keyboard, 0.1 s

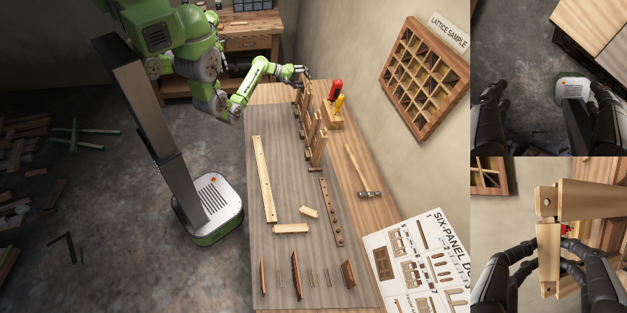R 309 726 1057, 92 38 1, -38 92 -1, 22, tips 19 -18 146, 18 19 145, -18 19 145, -18 -18 145. L -166 759 1312, 0 100 0, 58 0 -81, 126, tips 18 74 147, 18 -74 147, -18 -74 147, -18 74 147. Base. Camera 989, -6 78 62, 100 8 0

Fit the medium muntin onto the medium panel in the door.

R> x15
